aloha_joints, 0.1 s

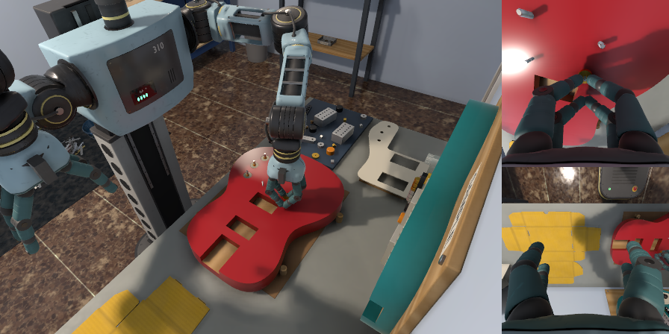R joints 0 108 29 113 -61 107 122, 354 -362 320, 0 0 -100, 0 100 0, 112, tips 19 -66 131, 19 66 131, -19 66 131, -19 -66 131. L joints 93 16 -104 81 -85 73 83, 504 14 65, 3 -8 -100, 95 32 0, 4, tips 18 9 131, 19 -11 131, -19 -5 131, -19 5 131. Torso joints 675. Base. Camera 777 -415 684, -47 53 -71, 80 60 -7
[1.620, 0.288, -1.810, 1.421, -1.479, 1.273, 1.442, 0.03, 0.018, 0.009, 0.131, 0.019, -0.011, 0.131, -0.019, -0.005, 0.131, -0.019, 0.005, 0.131, -0.007, 1.889, 0.501, 1.973, -1.064, 1.866, 2.133, 1.00, 0.019, -0.066, 0.131, 0.019, 0.066, 0.131, -0.019, 0.066, 0.131, -0.019, -0.066, 0.131, 0.675, 0.000, 0.000, 0.000]

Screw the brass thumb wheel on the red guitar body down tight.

[1.589, 0.299, -1.779, 1.425, -1.459, 1.309, 0.750, 0.00, 0.018, -0.009, 0.123, 0.019, 0.013, 0.117, -0.019, 0.017, 0.117, -0.019, -0.018, 0.116, -0.009, 1.893, 0.502, 1.971, -1.062, 1.865, 2.133, 1.00, 0.019, -0.066, 0.131, 0.019, 0.066, 0.131, -0.019, 0.066, 0.131, -0.019, -0.066, 0.131, 0.675, 0.000, 0.000, 0.000]
